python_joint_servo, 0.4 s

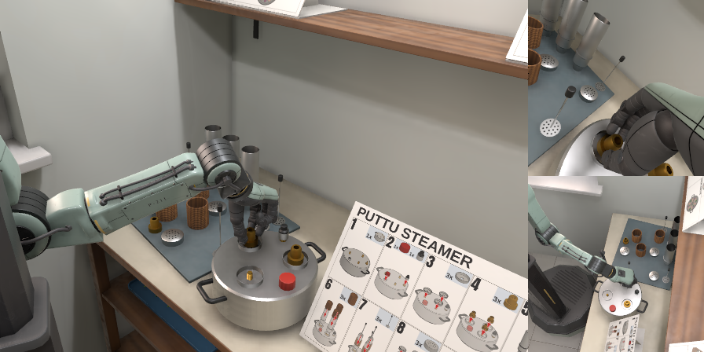R joints 93 7 100 21 -77 -35, 136 -518 138, -1 0 -100, 54 -84 0, 24, tips 19 35 149, 31 78 150, 8 77 150, -14 48 80. Torso joints 827. Base. Camera -641 -213 752, 80 -35 -49, -38 -92 3
arm.servo_j([1.628, 0.126, 1.745, 0.364, -1.338, -0.613])
arm.gripper.move(0.024)
arm.move_thumb(0.019, 0.035, 0.149)
arm.move_index(0.031, 0.078, 0.150)
arm.move_middle(0.008, 0.077, 0.150)
arm.move_ring(-0.014, 0.048, 0.080)
torso.move(0.827)
base.move(0.000, 0.000, 0.000)

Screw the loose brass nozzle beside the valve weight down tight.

arm.servo_j([1.699, 0.293, 1.518, 0.610, -1.606, -1.204])
arm.move_thumb(0.020, 0.035, 0.149)
arm.move_index(0.032, 0.077, 0.150)
